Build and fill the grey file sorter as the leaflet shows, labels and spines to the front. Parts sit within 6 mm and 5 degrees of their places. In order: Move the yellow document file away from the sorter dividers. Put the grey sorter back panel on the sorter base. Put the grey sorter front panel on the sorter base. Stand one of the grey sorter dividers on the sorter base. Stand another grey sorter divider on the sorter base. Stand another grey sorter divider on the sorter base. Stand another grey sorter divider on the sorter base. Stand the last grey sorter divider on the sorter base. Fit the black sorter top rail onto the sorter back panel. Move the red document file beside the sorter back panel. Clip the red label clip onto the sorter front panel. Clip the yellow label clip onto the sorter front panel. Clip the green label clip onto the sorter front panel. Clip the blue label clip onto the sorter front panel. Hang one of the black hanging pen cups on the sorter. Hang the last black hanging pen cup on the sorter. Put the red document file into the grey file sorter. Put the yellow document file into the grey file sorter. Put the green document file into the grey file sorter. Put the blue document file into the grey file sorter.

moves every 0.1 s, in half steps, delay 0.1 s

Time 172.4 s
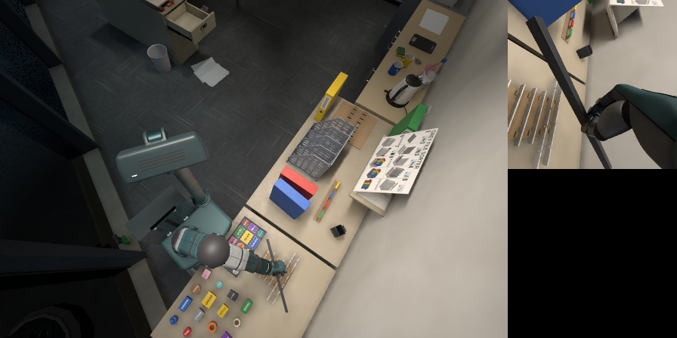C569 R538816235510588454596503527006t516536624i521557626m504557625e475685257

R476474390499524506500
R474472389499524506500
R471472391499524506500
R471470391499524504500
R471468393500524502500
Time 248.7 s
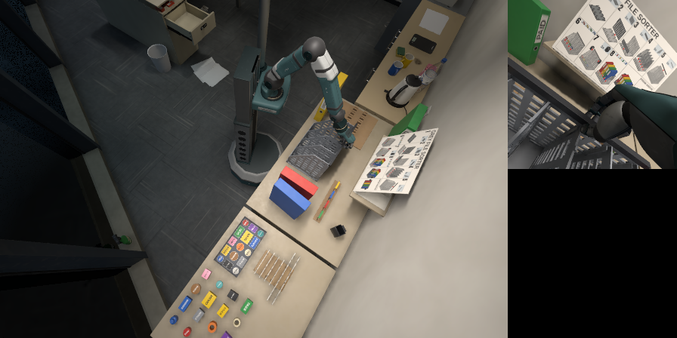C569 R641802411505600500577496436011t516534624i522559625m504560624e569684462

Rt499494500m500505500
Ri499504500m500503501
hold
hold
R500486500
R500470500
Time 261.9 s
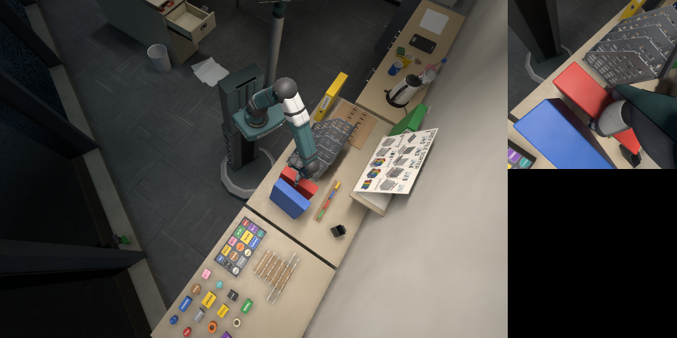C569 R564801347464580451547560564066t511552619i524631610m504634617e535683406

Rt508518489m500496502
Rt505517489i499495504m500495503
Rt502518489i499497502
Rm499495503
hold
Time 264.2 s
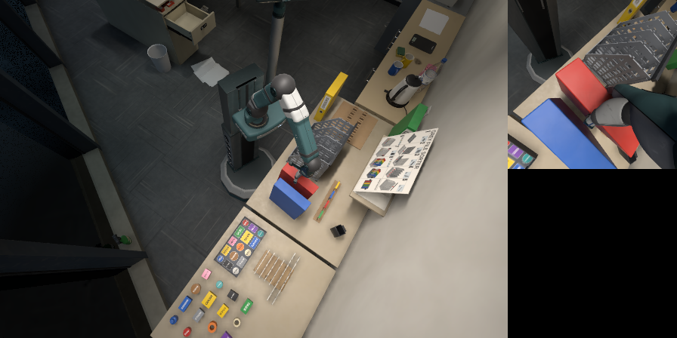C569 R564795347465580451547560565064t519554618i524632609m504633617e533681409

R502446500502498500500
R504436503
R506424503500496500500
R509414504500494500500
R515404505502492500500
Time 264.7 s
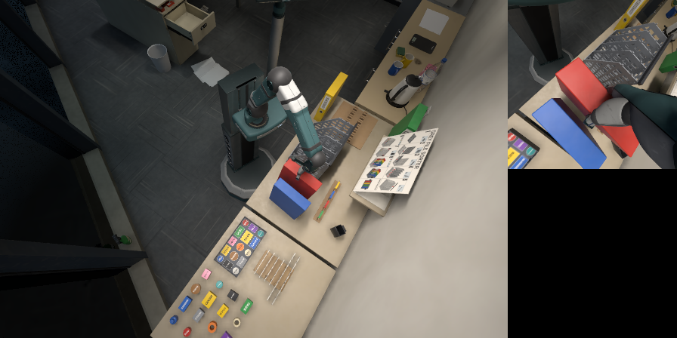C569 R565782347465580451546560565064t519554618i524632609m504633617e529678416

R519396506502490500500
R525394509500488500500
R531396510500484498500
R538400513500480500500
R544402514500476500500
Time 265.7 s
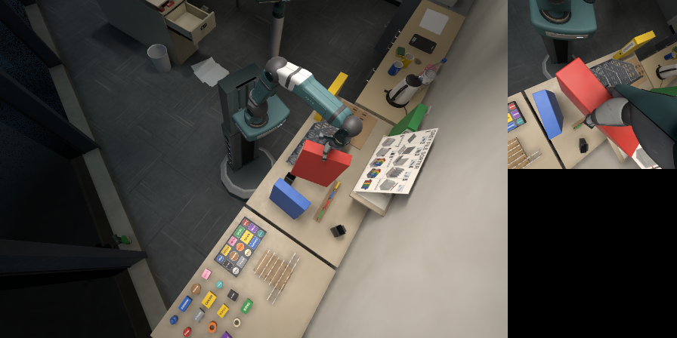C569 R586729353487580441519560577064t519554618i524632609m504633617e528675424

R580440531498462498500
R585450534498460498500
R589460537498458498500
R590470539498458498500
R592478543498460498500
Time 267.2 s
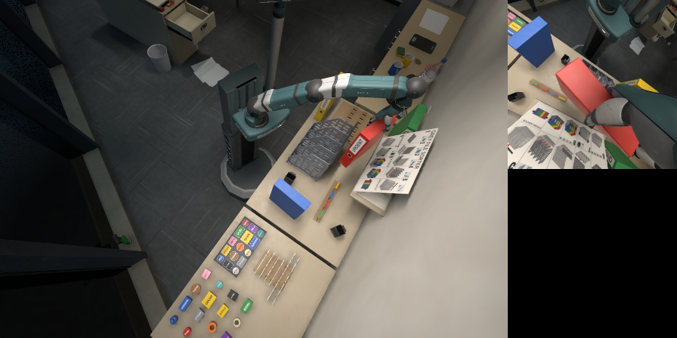C569 R657724388546578457446563556064t519554618i524632609m504633617e573702422

R551578546502482502500
R543584542502484502500
R534590539501486504500
R528594534501488504500
R523596529502490502500
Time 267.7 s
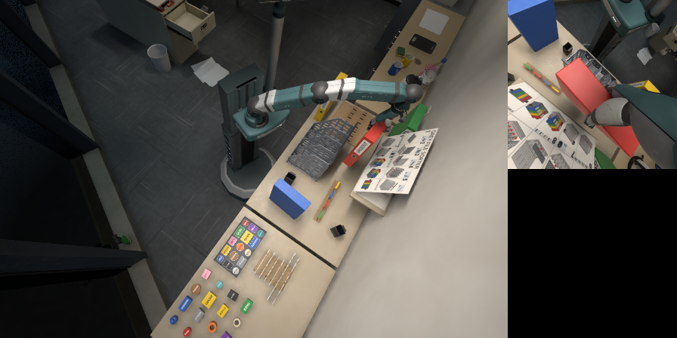C569 R670746400550579465436561546064t519554618i524632609m504633617e580709426

R518596526502492502500
R511586520502494502500
R506578513502496502500
R504574509502496502500
R502572509
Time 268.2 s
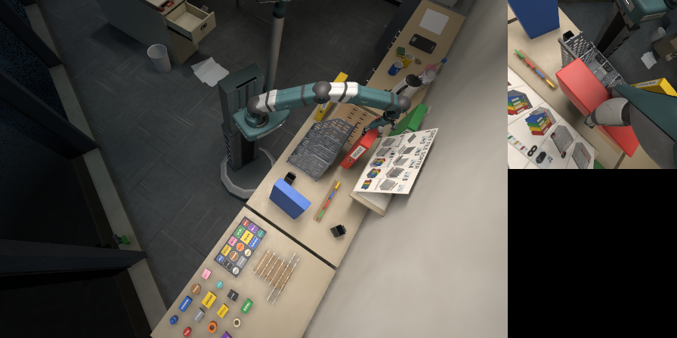C569 R676771406551580469432560542064t519554618i524632609m504633617e583712429

R501564506
R499558504
R500550502
R500544502502498500500
R498536502
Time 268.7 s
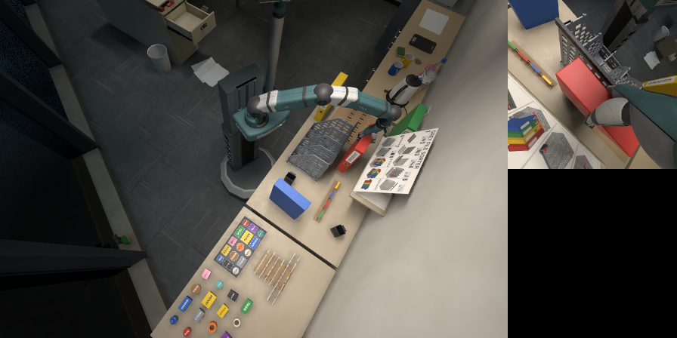C569 R677789408551580469431559541064t519554618i524632609m504633617e585716429

R498530502
R498520502
R498514502
R496504501502500502500
hold
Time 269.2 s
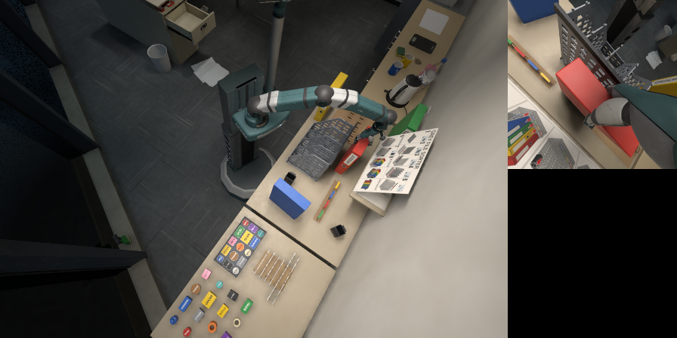C569 R677797408551580470430559540064t519554618i524632609m504633617e586718429

R498496500
hold
R498500500
R498508500502498502500
R498514500
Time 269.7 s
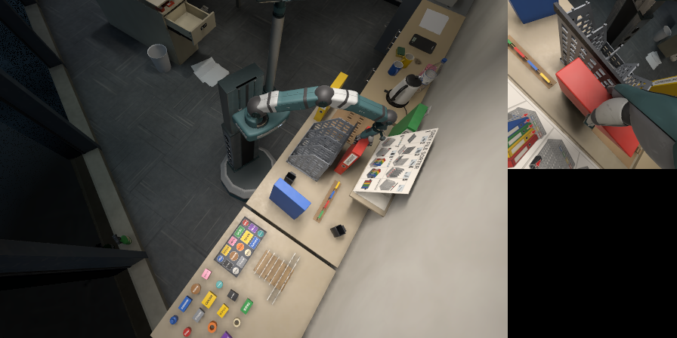C569 R677797408551581470430559541064t519554618i524632609m504633617e586719429

R498516500
R498512500
hold
hold
hold
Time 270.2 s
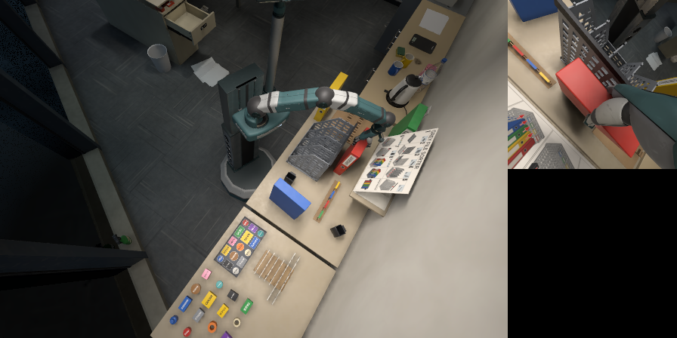C569 R677801408550581470429558540064t519554618i524632609m504633617e587720429

Rt498478507i501505495m500509494
Rt507490504i502506494m501511492
Rt507492504i502508493
R500504500500498500500t507492503i501504497m501505496
Rt501498501i500499501m500501500
R500502500500500500500t500499501i499497503m500499502
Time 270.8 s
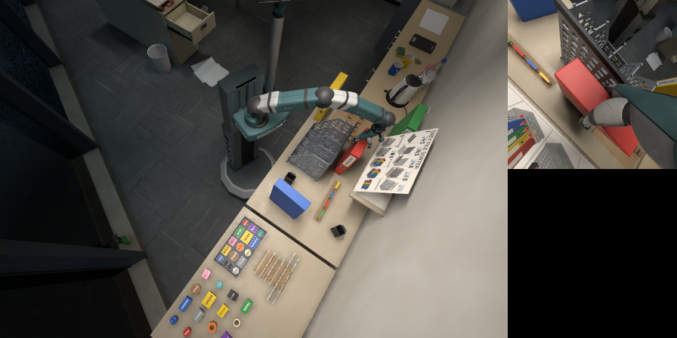C569 R677801408551581471429558540085t526543623i526640601m504644610e587720429

Rt503502500
Rt504504499i499497502
Rt502504499i499497503
Rt499503499i499497502
Rt496500500i500499501
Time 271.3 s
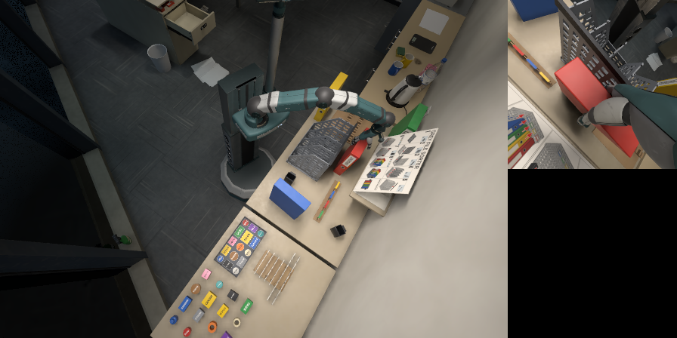C569 R677801408551581471429558540081t529543624i525635606m504643612e587720429

Rt496499500i500501499
Ri501503497
R500494498t498500500i501504497
R500484498t500502499
R500466500i500501500
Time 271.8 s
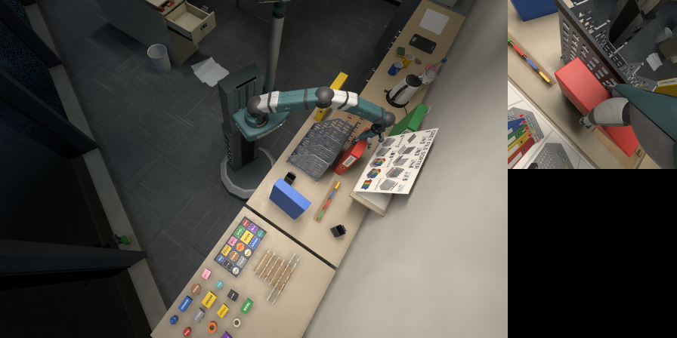C569 R677801408550581471429558540082t524543623i525637604m504643612e587720429

R498446500i500497502
R500434500t500502499i500499501
R500432500t500503499i500502498
R500432500
R500430500t500503499i500502498
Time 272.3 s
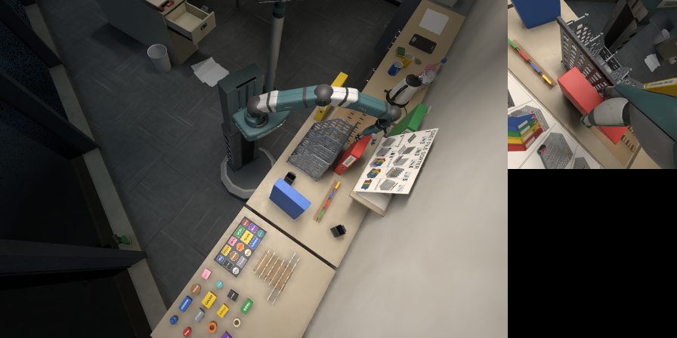C569 R677787408551581471429559540078t525547622i525636605m504643612e585717429

R500438500
R500452500t500501500
R500470498
hold
Rt500499500
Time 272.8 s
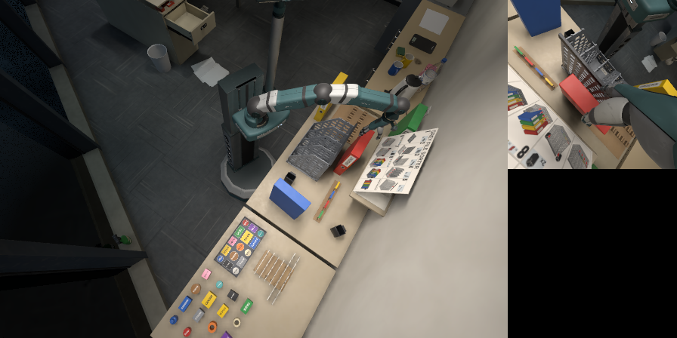C569 R677773408551581471429558540076t525549621i525637604m504643612e585715429

hold
Rt499498501
Rt503500500i500501499
Rt521512494i500503497m500502498
Rt536528480i501505494m500506495
Rt533542465i501504496m500508492
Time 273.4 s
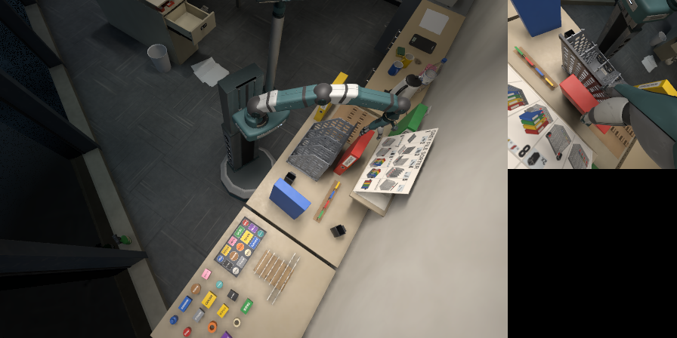C569 R677773408550581471429558540076t530550621i526638603m504643612e585715429

Rt514543460i501500499m500508493
Rt498531470i501503496m500505495
hold
Rt494506495i500499500
Rt499501499i498481512m500488509
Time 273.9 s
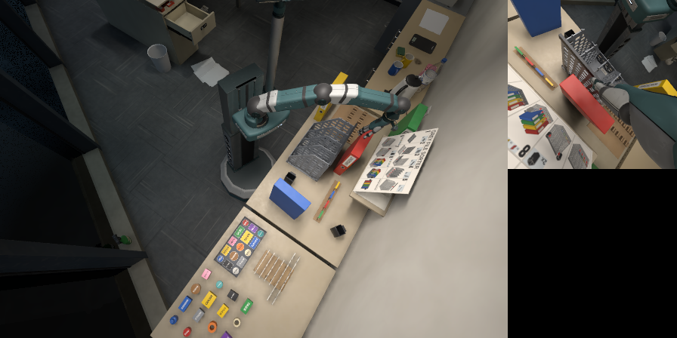C569 R677773408550581471429558540032t559601577i527642598m504653603e585715429

Rt504497502i497457515m500463517
Rt507494503i497449504m500442512
Rt507494503i498459495m500448499
Rt503497501i499479493m500468493
Rt502498500i500492497
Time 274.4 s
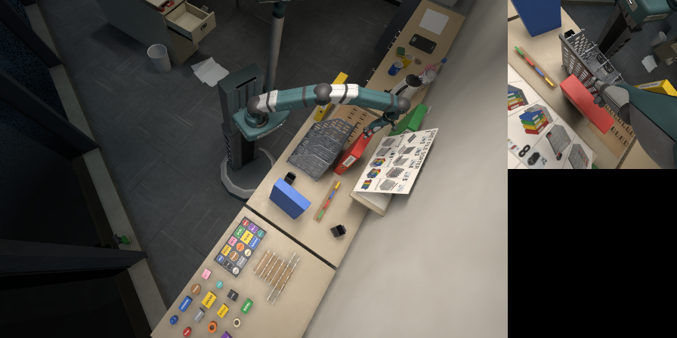C569 R677773408550581471429558540000t563598579i523589608m504597617e585715429

Rt501499500i500497499m500495498
Rt501499501i500495498m500494497
R493498493500504502500i500493495m500492494
R484496479501512506500t499500501i500493495m500492495
R482496476501512506500t497501500i500494496m500493496
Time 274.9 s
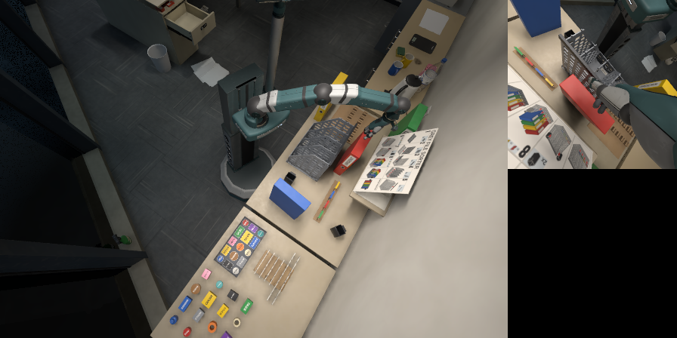C569 R676773408550581470429558540000t565596579i523577603m504581609e585715429

R490498486t496502499i500494497m500493496
R496498499500502500500t495502499i500494497m500493496
R500498502t502499500i500498500m500498500
hold
hold
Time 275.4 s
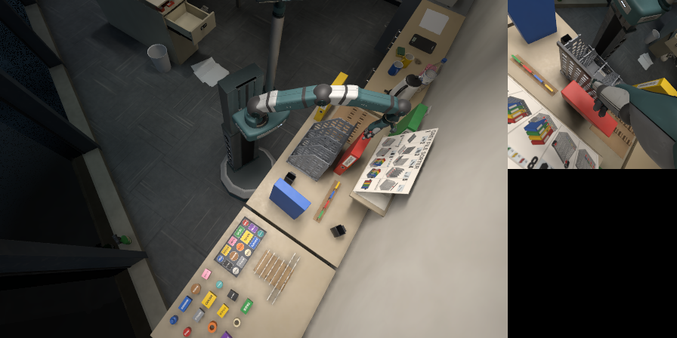C569 R674772404546583468430556544000t560598579i523568598m505571603e584715427

Rt503498501
Rt504493504
Rt501494503
Rt507491504
Rt521478505
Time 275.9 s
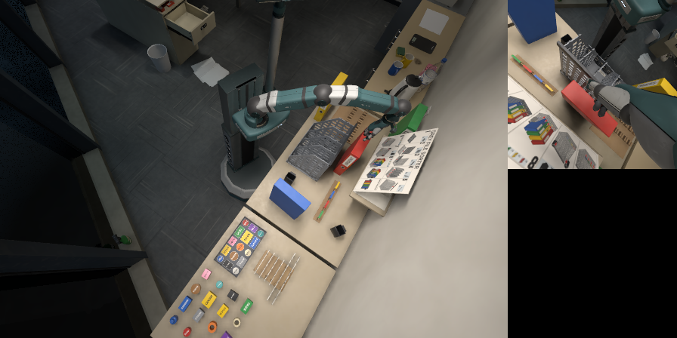C569 R674772404546583468430556544000t566591582i523569599m504572605e584715427

Rt521479505
Rt520477503
Rt515476502
Rt510478503
Rt506480504
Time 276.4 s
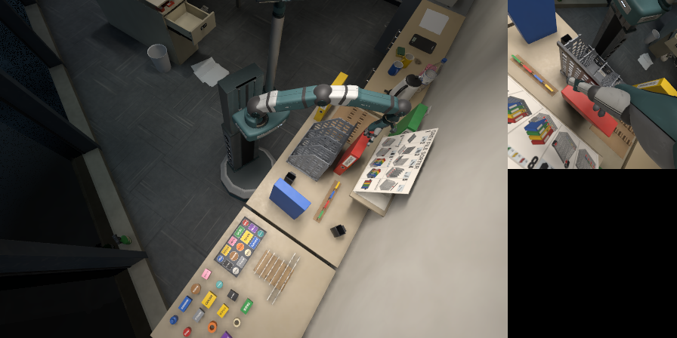C569 R674772404546583468430556544000t591563588i523569599m504572605e584715427

Rt502480505
Rt500480506
Rt500479505
R496502497500502500500t500479502
R485510481500510502500t497478503
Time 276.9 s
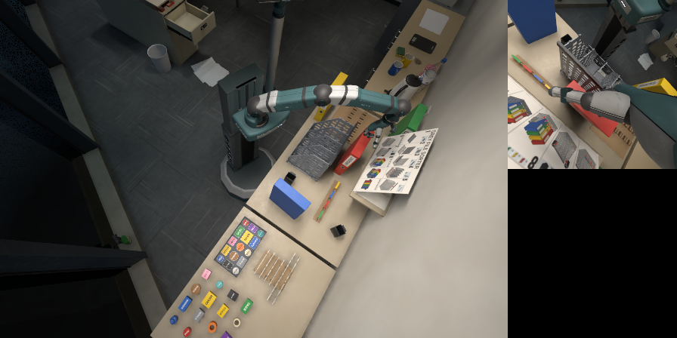C569 R674772404546583468430556545027t596529596i523569599m504572605e584715427

R469518460501520506500t496476502
R454530441501532508500t496476500
R444540429500540510500t495480500
R441542424499544508500t493487503
R441544424499546506500t491492505
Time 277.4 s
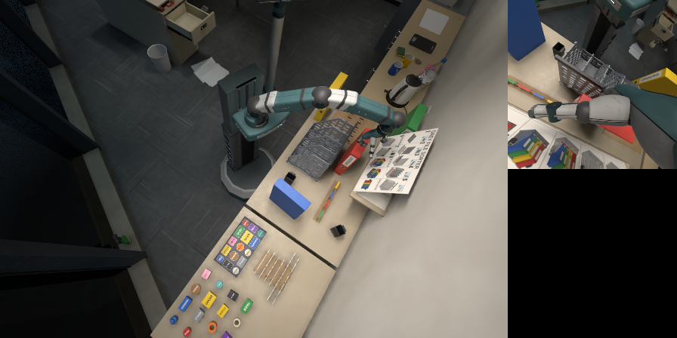C569 R663780391531585458441552561060t591496598i523569599m504572605e581712422

R441544424497548506500t490496507
R441544424497548506500t490497507
R440544426497550504500t488497507
R441546424495552503500t489498506
R443546424496552501500t490498505
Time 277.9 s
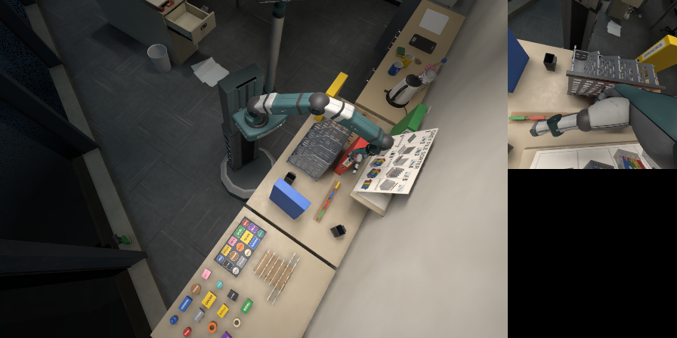C569 R646792370506585447471552580067t574489608i523569599m505572605e577711412

R443546424496554501500t488498506
R443548424494558501500t487498506
R443548424494560501500t487499505
R445548423492562499500t487499505
R445550423492564499500t487499504
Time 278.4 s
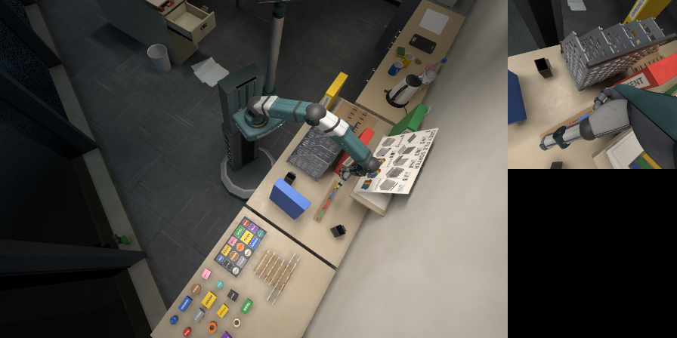C569 R629804349476582448515556581069t556487617i523569599m505572605e573714400

R445552423492568499500t486499504
R447556423491572496500t487500503
R451558426489576494500t487501503
R454560431491580494500t487501502
R462562440491582494500t487501502
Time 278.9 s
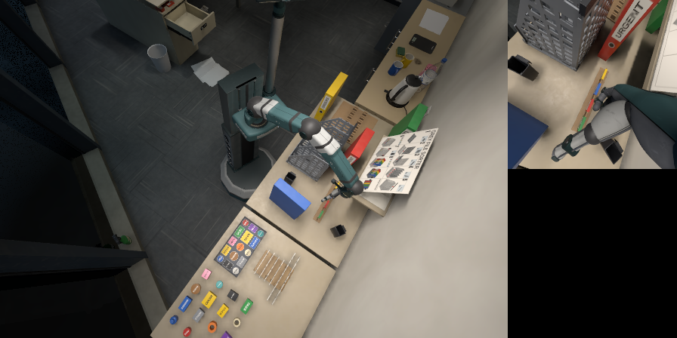C569 R614819330448579468562561549070t535486622i523569599m505572605e568722387

R473564450491580494500t487501501
R488564467493580495500t486501500
R501568486493580495500t490501500
R522572512495576495500
R542572536499568496500
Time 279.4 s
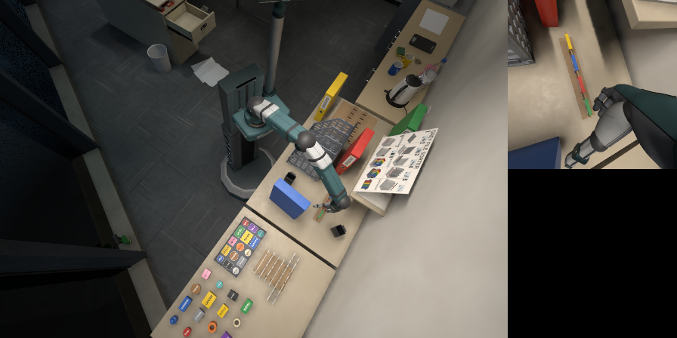C569 R609837322441581506580559489068t516488623i523569599m505572605e565735378

R555566553500552500500
R556556559502536502500
R542542546502522502500
R527528529502510502500
R514514515
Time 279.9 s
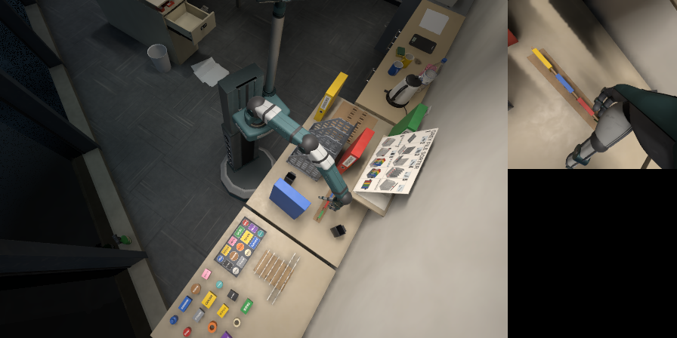C569 R622852335447580529570560462068t515488623i523569599m505572605e572747381

R505504505500500500500
R500500500
hold
Rt500511502
Rt498518503
Rt497528503
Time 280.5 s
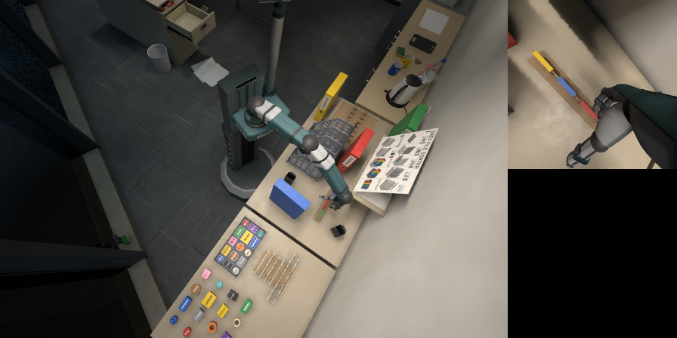C569 R623853336447580529570560461063t515493624i523569599m505572605e573750382

Rt497525502
Rt500525500
Rt502524498
Rt503523497
Rt503517497
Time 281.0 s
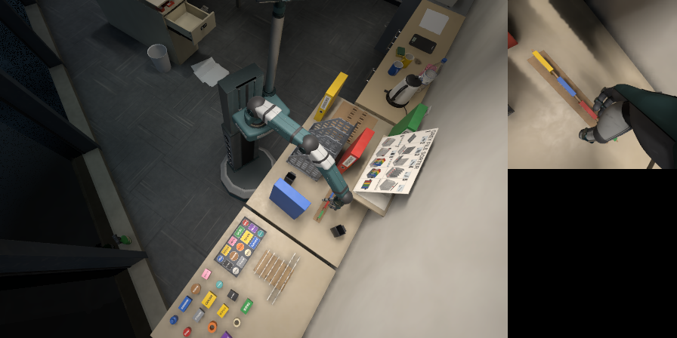C569 R623853336447580529570560462029t513527626i523569599m505572605e573750382

hold
hold
R500510498
R503520496
R503526496
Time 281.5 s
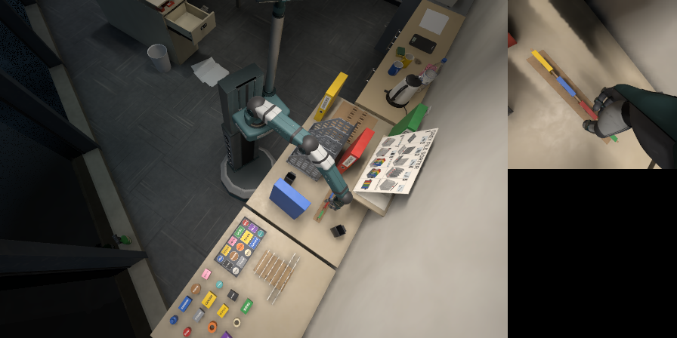C569 R623854336447580529570560462012t516543623i523569599m505572605e573751382

R500530498
R500532500
R500532500
R500528500
R498524502
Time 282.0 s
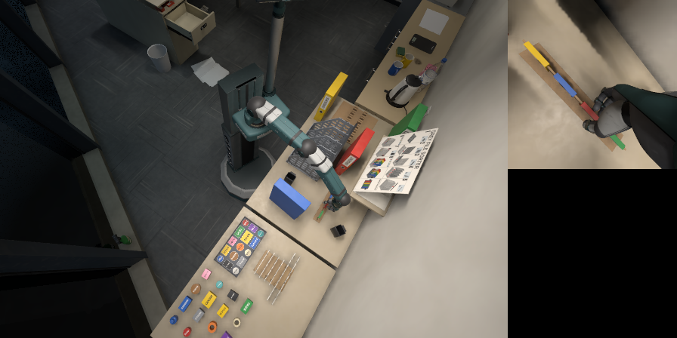C569 R623861336447580529570561462012t516543623i523569599m505572605e573759382

R496516501
R498510502
R498506502
hold
hold
